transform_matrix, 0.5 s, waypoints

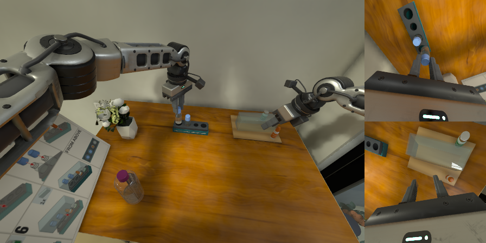R 524 -302 109, 26 28 -92, 49 -87 -12, 40. L 574 48 130, -1 0 -100, -79 61 1, 21. Base. Camera 121 5 506, 71 4 -70, 6 -100 0
right matrix: 0.833 0.486 0.265 0.524 0.415 -0.865 0.282 -0.302 0.366 -0.125 -0.922 0.109; gripper: 0.040
left matrix: -0.610 -0.793 -0.009 0.574 -0.793 0.610 0.002 0.048 0.004 0.008 -1.000 0.130; gripper: 0.021
base: 0.000 0.000 0.000

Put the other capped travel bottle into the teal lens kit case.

right matrix: 0.951 0.256 0.172 0.537 0.253 -0.967 0.041 -0.365 0.177 0.005 -0.984 0.124
left matrix: -0.509 -0.861 0.000 0.584 -0.861 0.509 0.003 0.047 -0.003 0.001 -1.000 0.123; gripper: 0.000
